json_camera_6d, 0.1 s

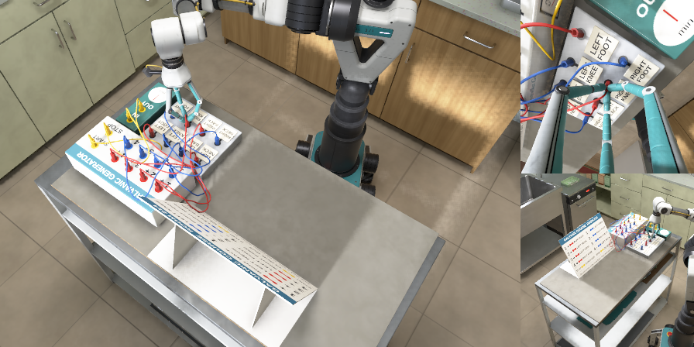R -227 -171 1393, 5 64 76, 59 -64 50, 5, tips 0 -10 198, 7 4 197, -8 4 198. Base. Camera 1157, 1 -55 -84
{"arm": {"position": [-0.227, -0.171, 1.393], "rotation": [-0.809, -0.424, 0.407, 0.586, -0.638, 0.500], "gripper": 0.005, "thumb": [0.000, -0.010, 0.198], "index": [0.007, 0.004, 0.197], "middle": [-0.008, 0.004, 0.198]}, "base": [0.000, 0.000, 0.000]}

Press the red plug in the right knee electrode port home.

{"arm": {"position": [-0.227, -0.172, 1.390], "rotation": [-0.810, -0.423, 0.407, 0.585, -0.640, 0.499], "gripper": 0.023, "thumb": [0.000, -0.017, 0.199], "index": [0.015, 0.008, 0.200], "middle": [-0.015, 0.008, 0.200]}, "base": [0.000, 0.000, 0.000]}
